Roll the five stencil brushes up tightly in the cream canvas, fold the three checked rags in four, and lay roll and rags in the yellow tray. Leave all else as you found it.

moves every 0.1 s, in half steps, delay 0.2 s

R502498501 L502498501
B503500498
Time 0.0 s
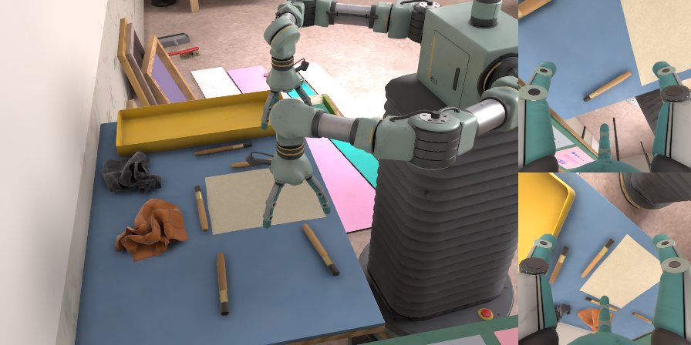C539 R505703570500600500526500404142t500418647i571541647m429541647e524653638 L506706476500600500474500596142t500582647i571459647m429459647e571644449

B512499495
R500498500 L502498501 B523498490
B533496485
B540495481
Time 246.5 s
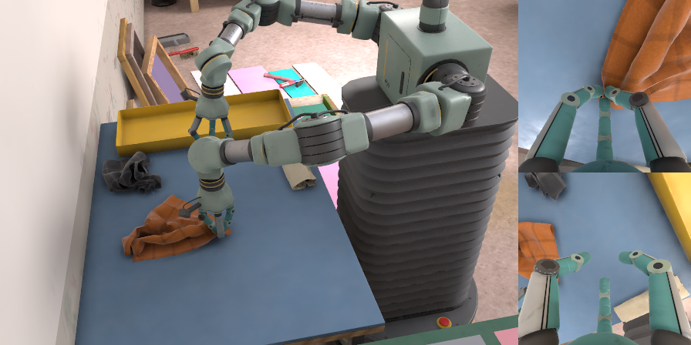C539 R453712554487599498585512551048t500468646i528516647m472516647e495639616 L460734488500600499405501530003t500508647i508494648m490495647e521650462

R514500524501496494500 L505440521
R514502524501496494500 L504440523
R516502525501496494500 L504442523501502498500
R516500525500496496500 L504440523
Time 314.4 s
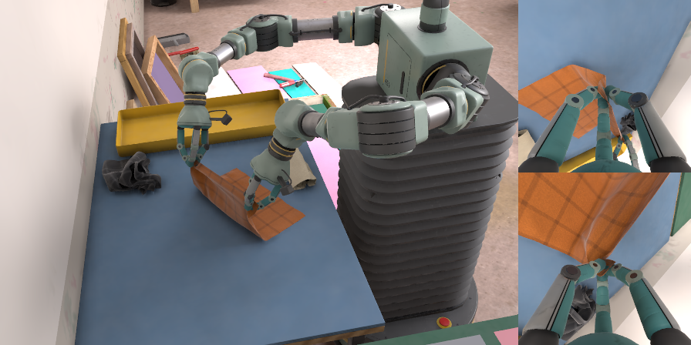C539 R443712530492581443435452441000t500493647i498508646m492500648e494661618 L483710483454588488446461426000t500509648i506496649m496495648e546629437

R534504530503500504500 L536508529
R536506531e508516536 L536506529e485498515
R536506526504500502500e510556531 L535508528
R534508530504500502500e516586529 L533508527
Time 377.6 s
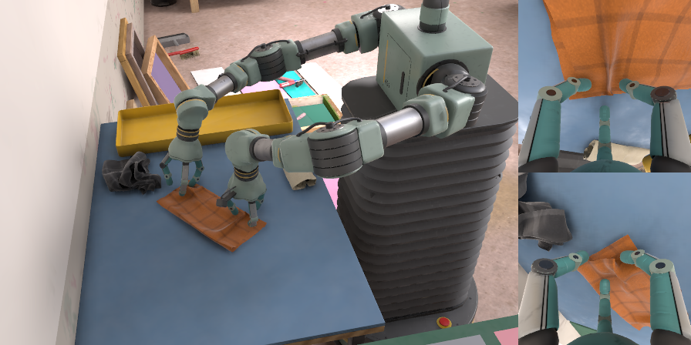C539 R430735534477596481592515465053t500465646i529517646m470518647e496673593 L478737504495599513402493521049t500533646i528485646m472484646e527650451

R498498512 L509500496i503496502
R498498512i502500501 L509500496i504496502
R497498514 L509500496
R497500514i503500501 L509500496i504495501
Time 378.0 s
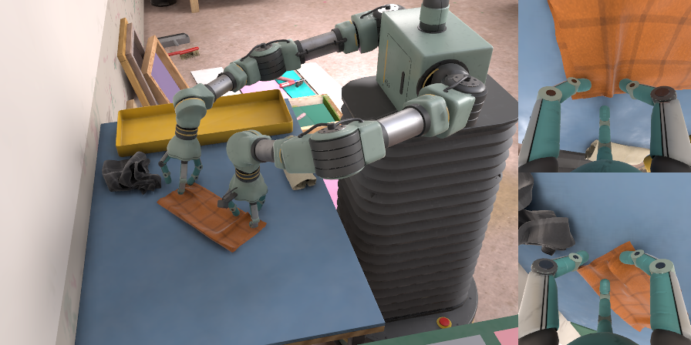C539 R429736536477596481592515465053t500465646i529517646m470518647e496673594 L479737503495599513402493521049t500533646i528485646m472484646e528650450

R497500514 L510500494
R497500514 L510500494i505495501
R499500513i504501501 Li505495502
R500500512 L505500498
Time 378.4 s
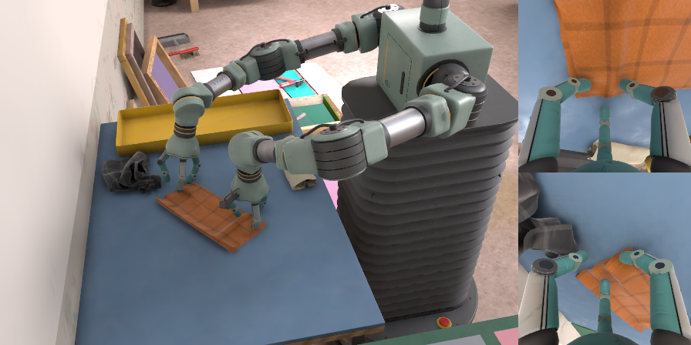C539 R428736538477596481592515465053t500465646i529517646m470518647e496673595 L480737502495599513402493521049t500533646i528484646m472484646e529650449

hold
Ri505501501
Ri506501502
hold
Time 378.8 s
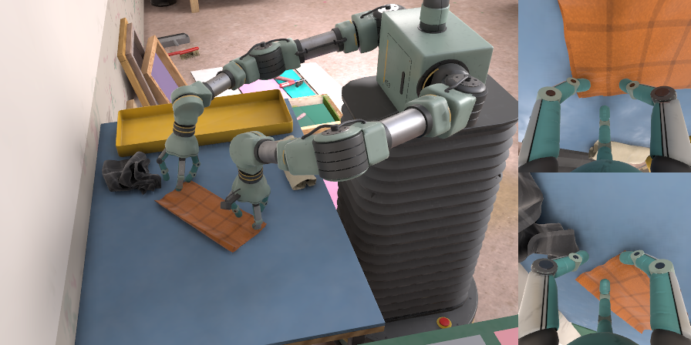C539 R427736540477596481592515465053t500465646i528517646m470518647e496673595 L480737501495599513402493521050t500533646i528484647m472484646e529650449

hold
R504500502i506501501
R505500503i507501501 L504502500i505495501
R511500506 L510500503
R515500510 L518500505
R519502511 L520500509i505495502
R521504512i506500502 L522500510
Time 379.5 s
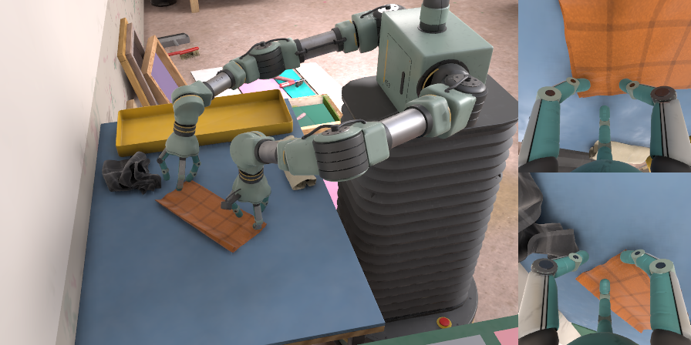C539 R428735540477596481592515465054t500465646i530518646m470518647e496673596 L481737502495599513402493521050t500533646i529483646m472484646e529650449

R521504512 L522500510
R521504512 L522500510501500498500
R519506511 L520500509
R519506511 L520500509
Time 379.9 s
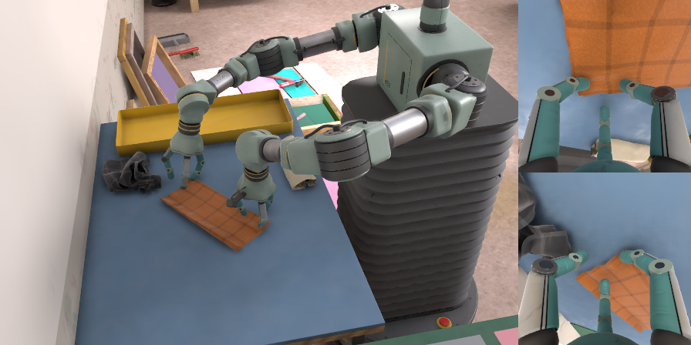C539 R431735541477596481592515465053t500465646i530517647m470518647e495674601 L484737503495599513402493521051t500533646i530483647m472484646e530649448

R521506512i508502501 L521500507i503496501
R523506513 L523500508
R521506512 L522500510i502496501
R519506511i509503502 L520500509
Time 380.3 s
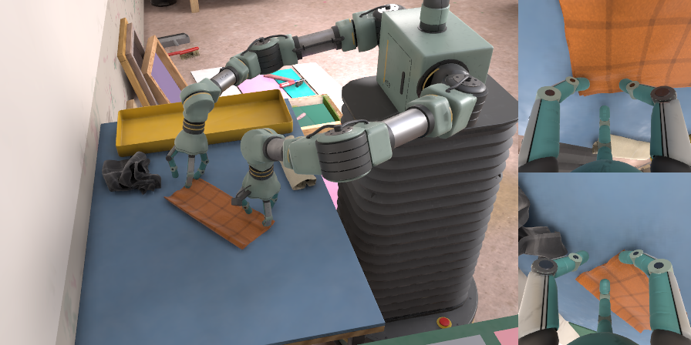C539 R434736543477596481592515465052t500465646i529516646m470518647e495674606 L487737504496599513403493521051t500533646i530483647m472484646e530649447

R513506509 L515500506
Ri510504502
Li502496501
Ri511504502 Li501496501
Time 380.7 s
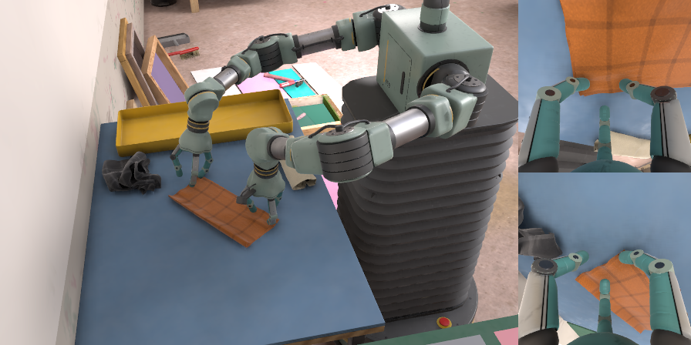C539 R436736544477596481592515465053t500465646i529516646m470518647e495675609 L490737505496599513403493521051t500533646i530483647m472484646e531649447

L502500501
hold
Ri511505503
R504504502t500495500i516507502m495502500 L504498502t500505500i507493500m495497500
R504496502i517508502 L504490502t500507500i510492500m494496500
R505484503i518508502 L502478501i510492500
R512474500501498498500i516507501m499501500 L493466501499506502500i508495500
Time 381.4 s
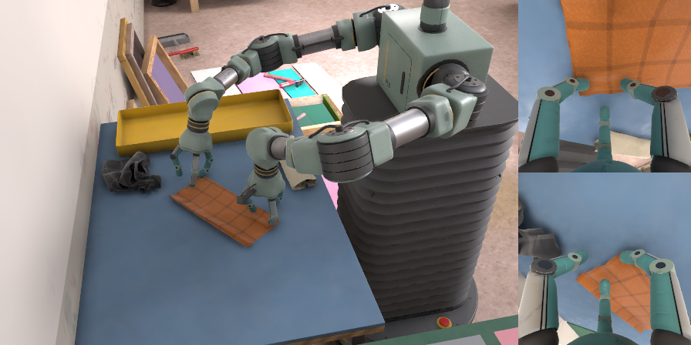C539 R436735544477596481592515465058t500462647i531518646m468519647e495674610 L490737505496599513402493521055t500536646i530481647m469482647e531649447

R519466494 L482460499497514501500i500502500
R532470488505496496500i499500500 L466468500496524503500i497504500
R542480482507496495500i490496499 L455480498495532502500i496504500
R548492479508496493500i488495499 L449492497494538503500
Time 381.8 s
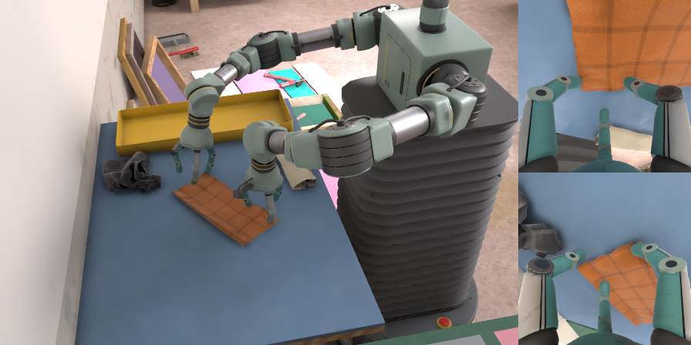C539 R438731543478596482593514466073t500460646i547525647m466520647e494672610 L488731505496599512404493526067t500540646i538477647m466480647e531646447

R549496477508496493500 L446494495494540503500
R548496479508494490500 L446496495494540503500
R548496479508494490500 L446496495494540503500
R548496479508494490500 L447496496494540503500
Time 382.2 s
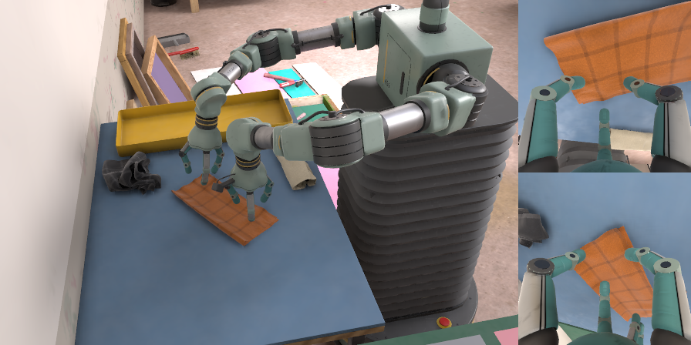C539 R446730540483598486594512469065t500460646i536520647m466520647e494670608 L479730504497600510412493548064t500540646i535479647m466480647e528644452

R550496480509496491500 L447496496495540502500
R551496478509496491500 L447496496493540501500
R549496477508494493500 L448496494493540501500
R548496479507494492500 L447496496495542502500
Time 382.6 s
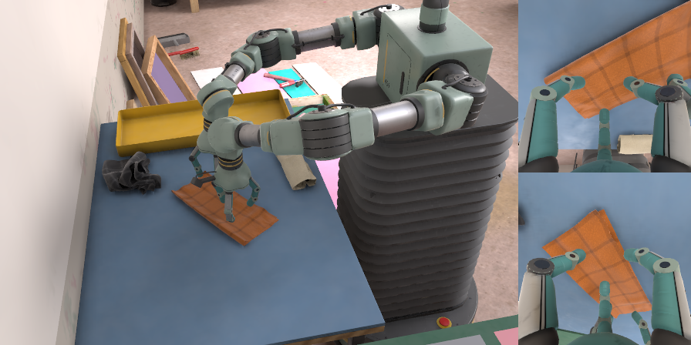C539 R455730536489599491596508472064t500460646i535520647m466520647e494668604 L468730503498600507427494568064t500540646i535479647m466480647e523645459

R548496479508494490500 L446494495495540502500
R550498480508496490500 L446496495495540502500
R548500479508496490500 L448498494493540501500
R547508480507496492500 L450506495494538499500
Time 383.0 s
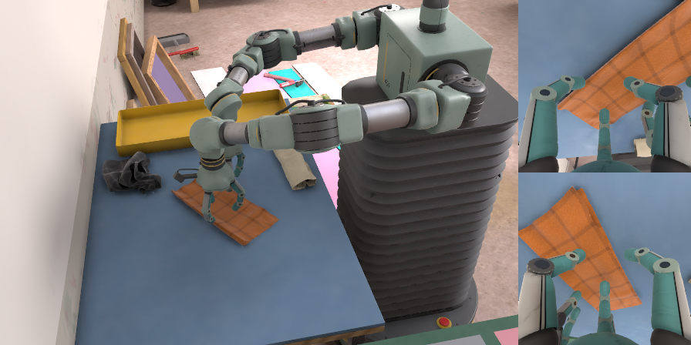C539 R463730531494600495597505476064t500460646i535520647m466520647e494666600 L458729502499600503446497584064t500540646i535479647m466480647e519647467

R541516484507496492500 L456514497496534500500
R529530489 L473528499497524501500
R515536494 L488536500
R505534498 L500534500
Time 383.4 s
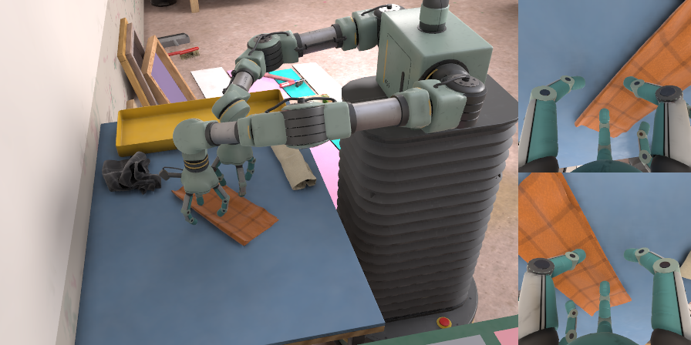C539 R471732528499600500598501478064t500460646i535520647m466520647e495666595 L449731501500600500466500594064t500540646i535479647m466480647e514652478

R502524501 L504524502
R504514502 L504512500
hold
hold
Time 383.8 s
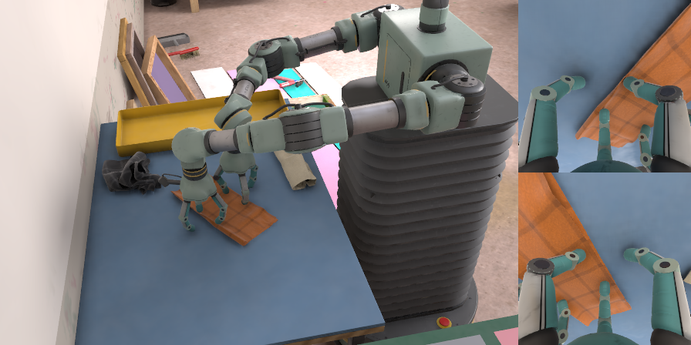C539 R472738527500600500598500479064t500460646i535520647m466520646e496670594 L448737501500600500469500595064t500540646i535479647m466480646e513657481

R501502503
hold
Rm499501501
L504502500
R501504503 L504504500
hold
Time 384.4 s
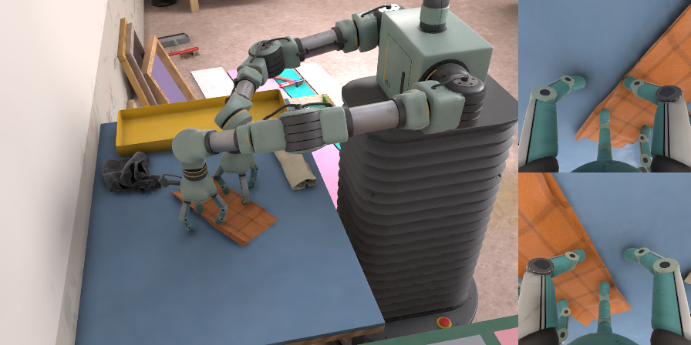C539 R472738527500600499598500479064t500460646i535520647m466520646e496671594 L448737501500600500469500595064t500540646i535479647m465480646e513658482

Lm500499501
Rm499501501 L503502499
L503504499
hold
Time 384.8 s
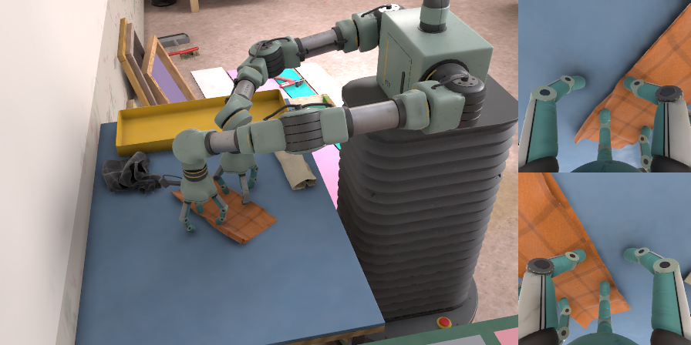C539 R472738527500600499598500479064t500460646i535520647m466520646e496671594 L448738501500600500469500595064t500540646i535479647m465481646e513658482

hold
Rt500505500i496498500m504498500 L504504500t500496501i495503500m505501501
R502504501 Lm505502500
R500504500i496498500 L505506503t500495500i495503500
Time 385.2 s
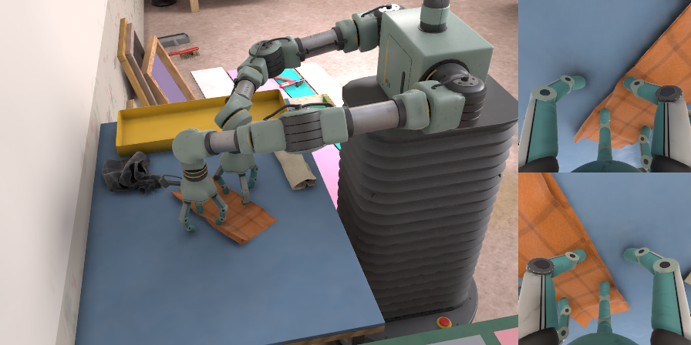C539 R472738527500600499598500479064t500460646i535520647m466520646e496671594 L448738501500600500469500595064t500540646i535479647m465481647e513658482

R500504500t500505500i496498500m504498500 Lt500494500i495503500m505502500
R500504500i496498500 L505506503t500494500i495503500m504502500
R498504499t500505500i496498500m503498500 L505504503t500495500i495503500m504502500
Rt500505500i496498500m503498500 L506506501t500494500i495503500m504502500
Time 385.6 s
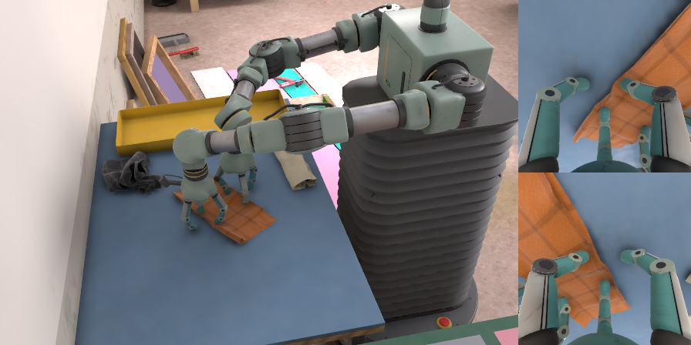C539 R472738527500600499598500479055t500465646i531518647m468519646e496671593 L449738501500600500469500595054t500535647i529483647m469482646e513658482

R498506499t500505500i496498500m503498501 L506506501t500494500i495503500
Rt500505500i496498500m503498501 L508504502t500495500i495503500m504503501
R500504500t500505500i496498500m503498500 Lt500494500i495503500
R499504502t500505500i496497500m503497500 L508506502t500495500i495503500m503503501
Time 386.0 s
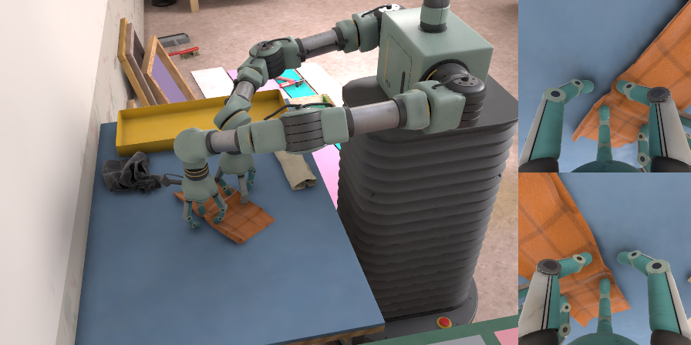C539 R471738526499600499598500479045t500471646i525515646m472517646e496671592 L449738502500600500469500595041t500528647i523487647m474484646e513658481

R498504499t500505500i496497500m503497500 L505506503t500494500i495503500m504503500
Rt500505500i496497500m503498501 L505506503t500494500i495503500m504503500
R500504500t500505500i496498500m503498501 L505504503t500495500i495503500m504503500
R500506500t500505500i496498500m503498500 L508504502t500495500i495503500
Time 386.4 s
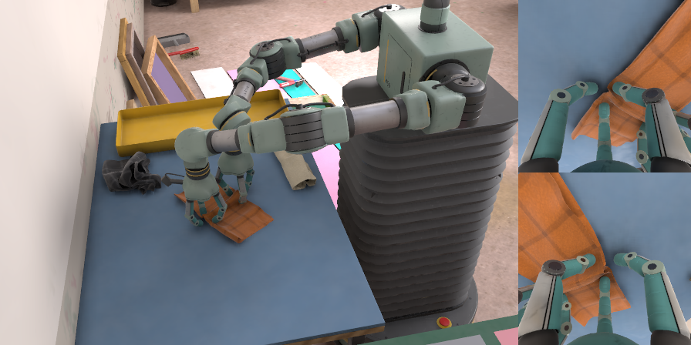C539 R471738526499600500598501479035t500477646i521512647m476515646e496671592 L449738503500600500469500595028t500522647i517490647m478487646e514657481

R500506500t500505500i496498500m503497500 Lt500495500i495503499m504503500
R501504498t500505500i496498500m503497500 L508506502t500495500i495503499
R501504498t500504500i496498500m503497501 Lt500495500i495503500m503503500
Rt500505500i496498500m503498501 L506504501t500499500m504503500
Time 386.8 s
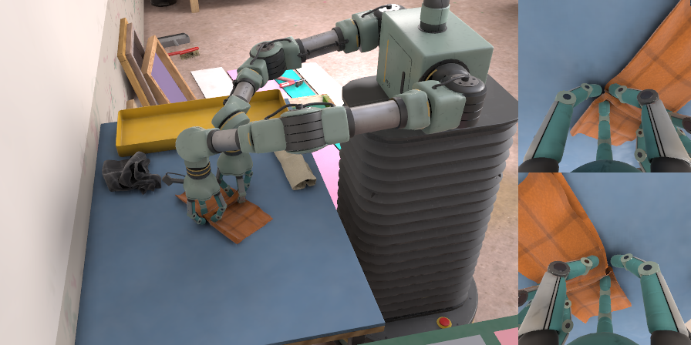C539 R470738525499600500598501479025t500482646i516509647m480513646e496671591 L450738503500600500469499595017t500516647i511493647m483489646e514657480

R500504500t500505500i496497500m503497500 L506504501t500501500i495503500
R498506499t500505500i495497500m504497500 L507506504i494503499m504503500
Rt500505500i495497500m504497500 Li494503499m504503500
R500504500t500499500i494497499m504496500 Li494503499m504503500
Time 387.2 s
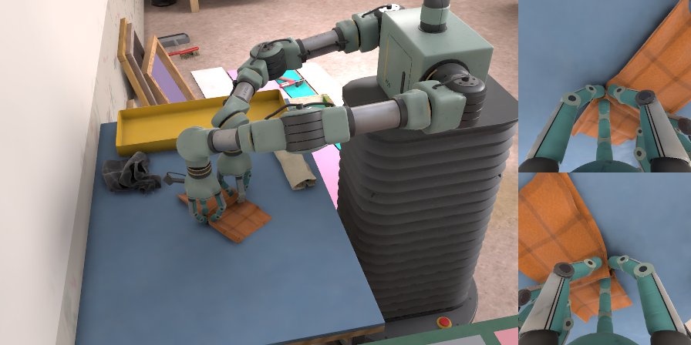C539 R470738525499600500598500479016t500487647i512507647m483511646e497671590 L450738503500600500469500595009t500514647i507496647m486491646e514657480

Ri494496499m504495500 L505504503m504503500
Ri493496498m500498499 L505506503t500499500i498501499m501501500
Ri493497499 Lt500492497i489506493m510506495
Ri494497499m498500500 Lt500485493i481510486m517510489
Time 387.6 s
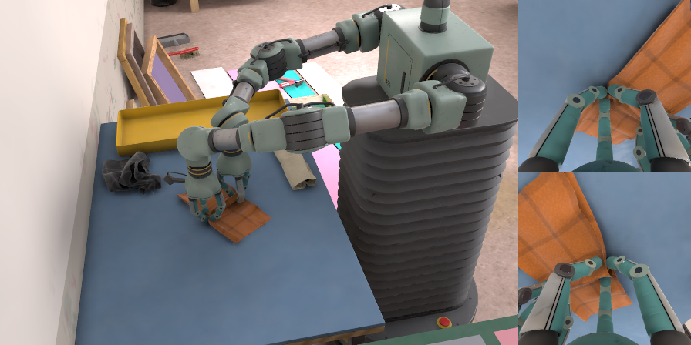C539 R470738524500600500598500479011t500486647i509504648m486510647e497670589 L451738504500600500469500595006t500515647i504498648m488493647e514656480

Ri494497499 Lt500482490i477513482m522513485
Rt500502499i497498498m501499499 Li477513482
Rt500509496i489494493m510494495
Rt500515492i482489486m518489490 L504504502
Rt500517491i479487483m520488488
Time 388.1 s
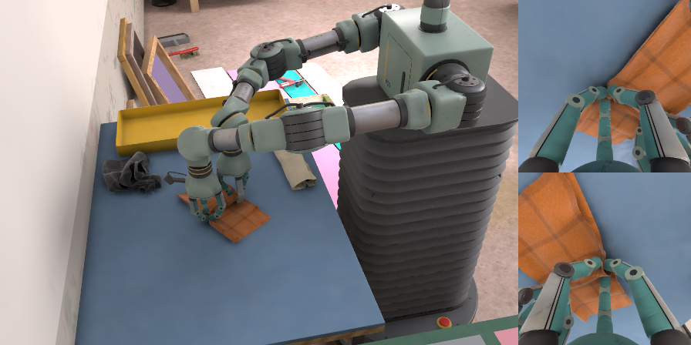C539 R470738524500600500598500479009t500486647i504503647m484510646e497670589 L451738504500600500469500595004t500513646i504498647m489494646e514656480

hold
Rm517490489
R502500501 L504502502
R502492501 L505494503
R502480501 L505482503
R502462501 L505464503
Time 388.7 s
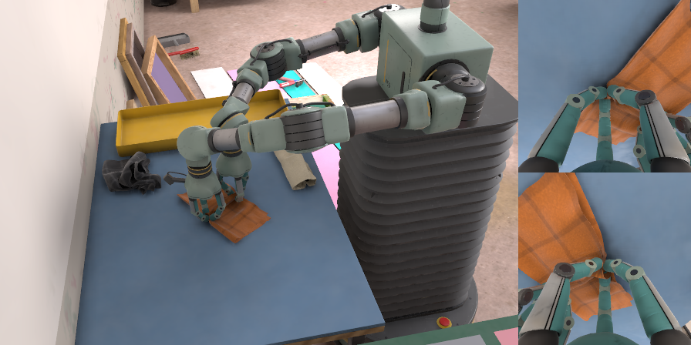C539 R470738524500600500598500479004t500488646i504503647m489507644e497670589 L451738504500600500469500595004t500513646i504498647m489494646e514656480

R503448499 L505448503
R503438499 L507438504
R500434500500498500500 L506434506
R498432504 L503432506500498500500
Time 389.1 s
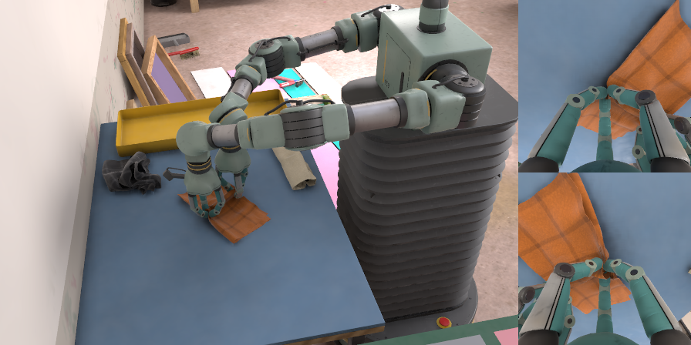C539 R469733524500600500598500479004t500488646i504503647m489507644e496667589 L451734504500600500469500595004t500513646i504498647m489494646e514653479

R498432508500496500500 L502432508499496502500
R496432511499496502500 L501432510499494502500
R497432514500494504500 L503432511500494504500
R497434514499494506500 L503432511500494504500
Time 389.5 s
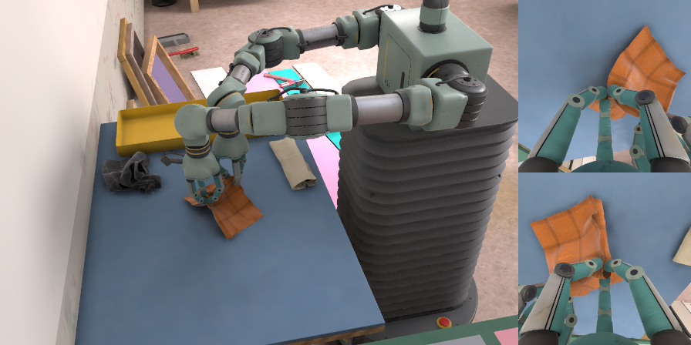C539 R469722524500600500598500480004t500488646i504503647m489507644e496659590 L451722505499600500468500595004t500513646i504498647m489494646e515645478

R496434516500492504500 L502434513500494504500
R492440523500490504500 L499440518500490504500
R484448533499486506500 L497448526499486506500
R478462545501482507500 L494462536499480506500
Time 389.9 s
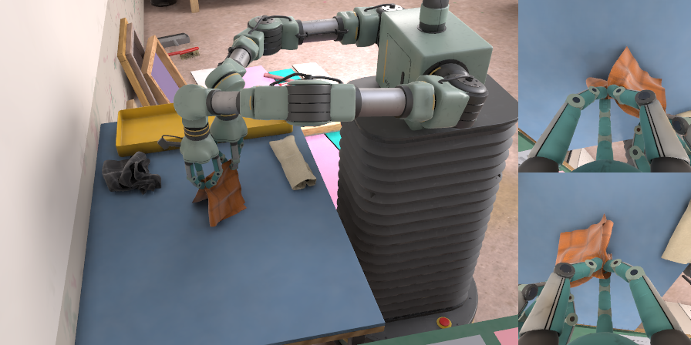C539 R468710526497600499599503484004t500488646i504503647m489507644e495651593 L451710507497600500465499594004t500513646i504498647m489494646e517638478

R474474552501478507500 L494474545501478507500
R471484557501476507500 L492484548501476507500
R470488559501474507500 L492488548501474507500
R470490559501474507500 L492490548501474507500
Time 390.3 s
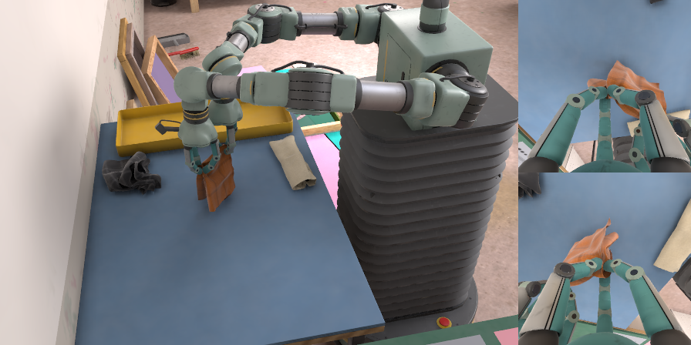C539 R464703533493600499600507494004t500488646i504503647m489507644e495646599 L450703512493600499455498589004t500513646i504498647m489494646e517634482

R473490558503474506500 L494490549502474508500
R473490558503474506500 L495490547502476508500
R472490555502474508500 L495490547502476508500
R471490557502476508500 L493490546502474508500
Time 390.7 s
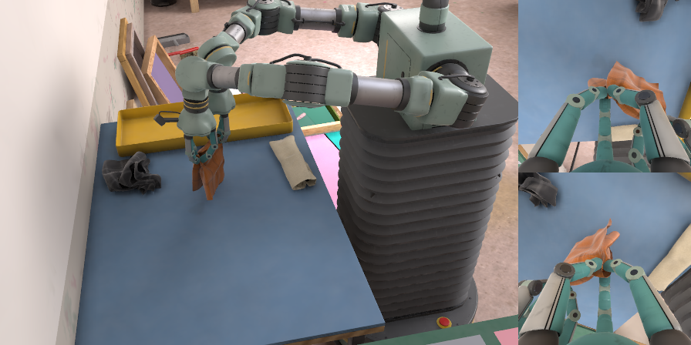C539 R458701544489599498599511510004t500488646i504503647m489507644e494644609 L447701521489599498441495581004t500513646i504498647m489494646e516633488

R471490557502476508500 L492490548502474508500
R471490557503474506500 L492492548502474508500
R469494556503474506500 L492494548502474508500
R469498556503474506500 L494498549505474507500
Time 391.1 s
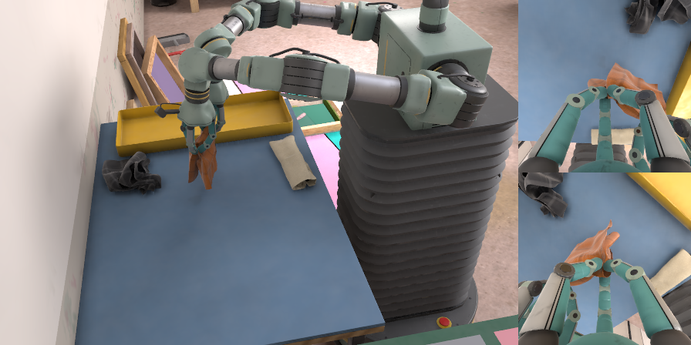C539 R453700553485599498596515524004t500488646i504503647m489507644e495642617 L446700528485599498431491572004t500513646i504498647m489495646e515633494

R467502555504474509500 L492500548505474507500
R467504552504474509500 L493504551505474507500
R467506552505474507500 L493506551505474507500
R467508552505474507500 L493510551505474507500
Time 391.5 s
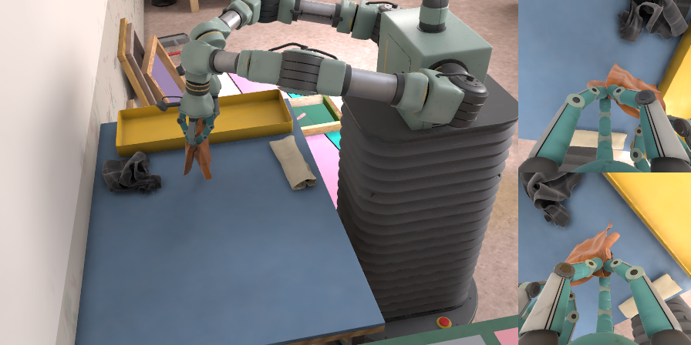C539 R447700563482598497590518539004t500488646i504503647m489507644e496642625 L444700537481598497421487560004t500513646i504498647m489495646e514634502

R468508551505476507500 L494510549505476507500
R471508544505478507500 L494508545503478506500
R478506536504482505500 L496506537503482506500
R484504525504486505500 L497504526504486505500
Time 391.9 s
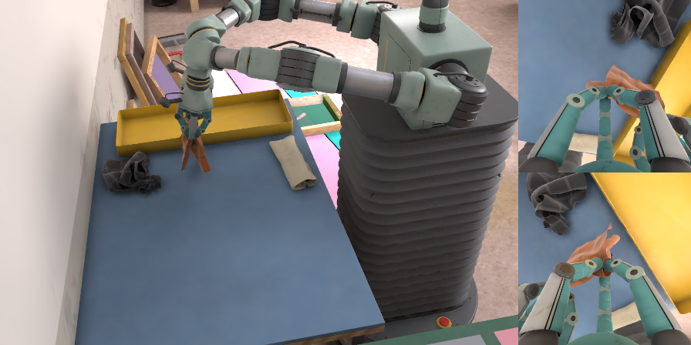C539 R439701574477597496581521555004t500488646i504503647m489506644e497643631 L441702548477597497412481544004t500513646i504498647m489495646e513637511

R489502519503490504500 L500502516503490504500
L502500508
hold
R503496499
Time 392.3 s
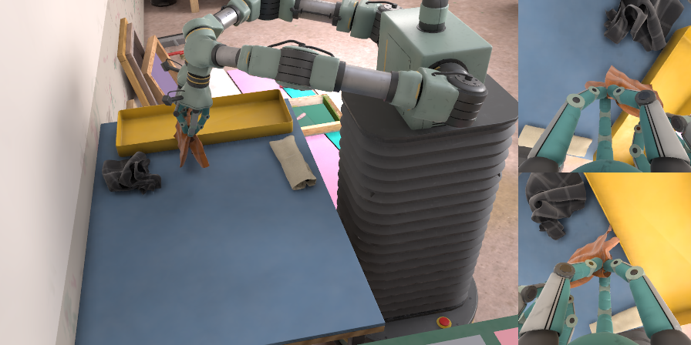C539 R436703579475597496575522563004t500488646i504503647m489506644e498644634 L440703553475597496409478536004t500513646i504498647m489495646e514640517

hold
hold
hold
hold
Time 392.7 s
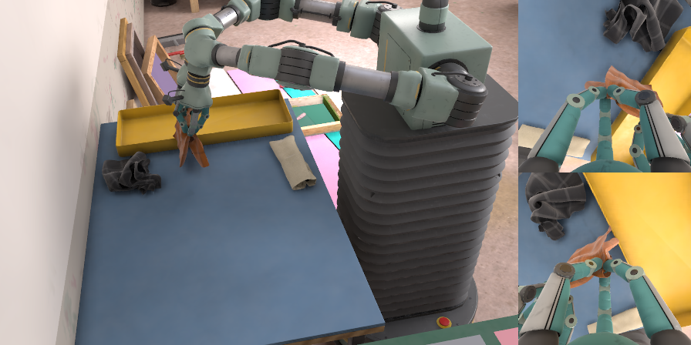C539 R435703580475597496573522564004t500488646i504503647m489506644e498644635 L439703554475597496409478534004t500513646i504498647m489495646e514640518

R503496495 L507496495
R504496493 L508496493
hold
hold
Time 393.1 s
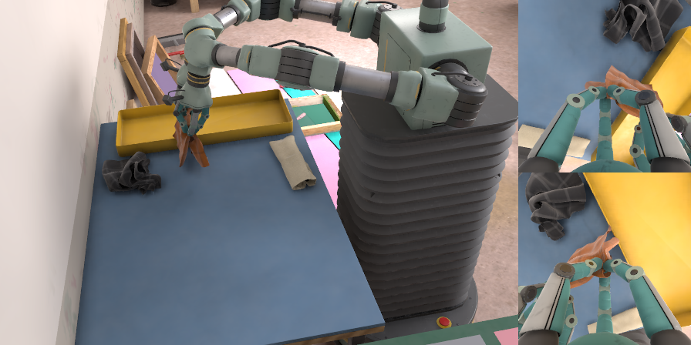C539 R435703580475597496574522564004t500488646i504503647m489506644e498644635 L439703554475597496409478534004t500513646i504498647m489495646e514640518

hold
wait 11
R502500492 L505500491
R501502487 L501502485
R501508478 L500506475
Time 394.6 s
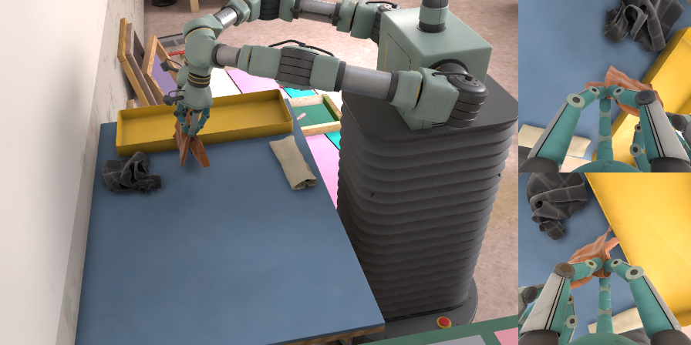C539 R435703579475597496574522564004t500488646i504503647m489506644e498644634 L440703554475597496409478534004t500513646i504498647m489495646e514639517

R502512471 L503512470
R510518474 L511520472
R520524479e495530493 L521524478500498500500
R533528491e498530508 L534526489
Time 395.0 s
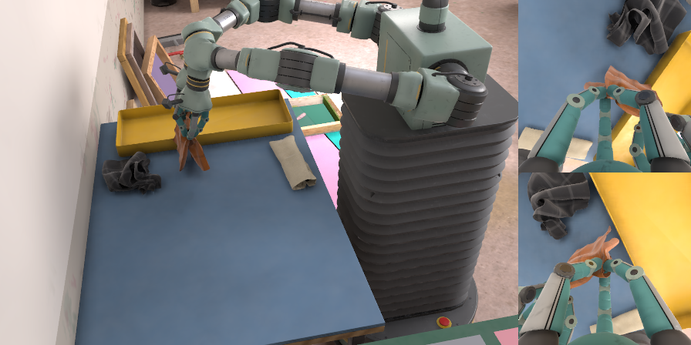C539 R435705576475597496574522564004t500488646i504503647m489506644e497645631 L439704551475597496409478534004t500513646i504498647m489495646e513640514

R539528499e503526520 L541524495
R544520503499500502500e504516523 L545522502501500503500
R545518504e506516526 L546518503
R545514504499500502500e505512523 L546516503501500503500
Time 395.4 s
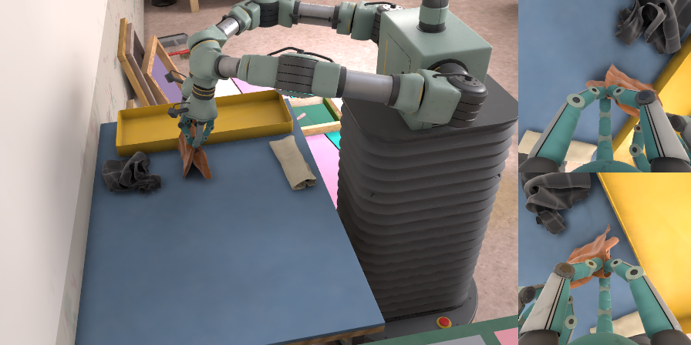C539 R439710574474597496573522564004t500488646i504503647m489506644e497649633 L443709548475597496409478534004t500513646i504498647m489495646e513639507

R547514505499500502500 L547514505
R547514505 L547514505499500502500
R546514507499500502500 L549514506
R546514507 L547514505499500502500
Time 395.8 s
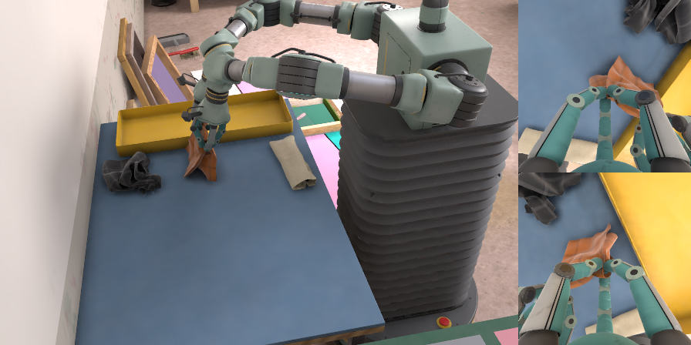C539 R447713575473596496573523564004t500488646i504503647m489506644e498650638 L451713549473596496409476533004t500513646i504498647m489495646e513636501

R546516507499500502500 L547516505501500503500
R545518504501500503500 L545518506
R543520505501500503500 L545520506501500503500
R541522504501500503500 L541522504498500504500
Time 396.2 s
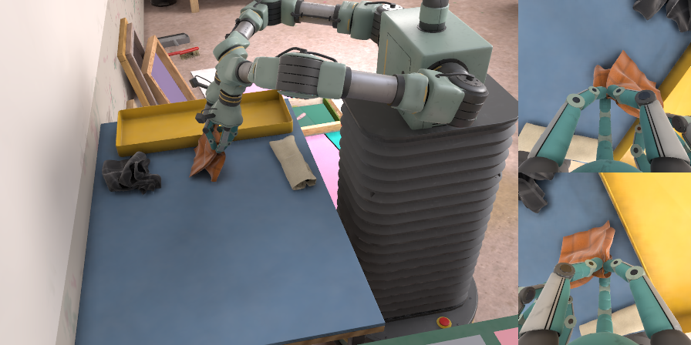C539 R454716576472596495573524564004t500488646i504503647m489506644e500652643 L458716550472596495409475534004t500513646i504498647m489495646e514635498

R541526504500500504500 L541526504498500504500
R541528504 L538528505500500504500
R538528505500500504500 L541528504
R538526505500500504500 L539528503500500504500
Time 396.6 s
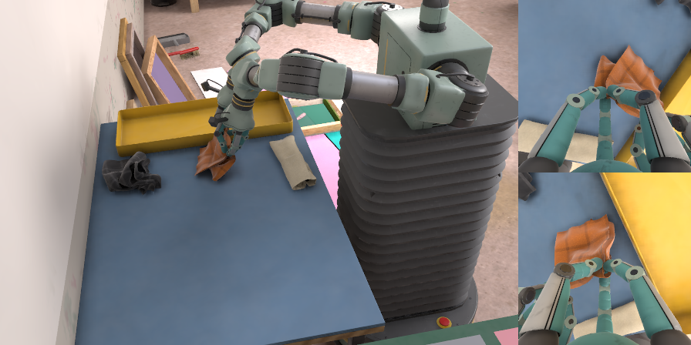C539 R462721577470595495572526564004t500488646i504503647m489506644e501655646 L466720551470595495410473534004t500513646i504498647m489495646e514635497

R538528505 L539528503
R538528505498500504500 L538528505500500504500
R538528505498500504500 L538528505500500504500
R538530505500500504500 L538530505500500504500e497512514
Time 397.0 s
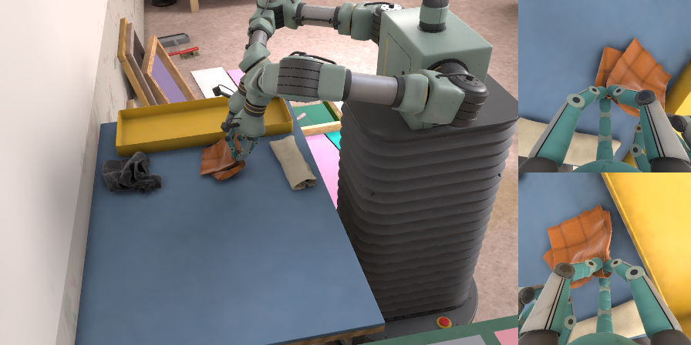C539 R468726579468594495572528564004t500488646i504503647m489506644e502658649 L473726552468594495410471534004t500513646i504498647m489495646e514636497

R537530504500500504500 L537530504498500504500
R532526504500500504500 L532526504498500504500
R529522502 L529522502
R522516501 L522516501501500503500
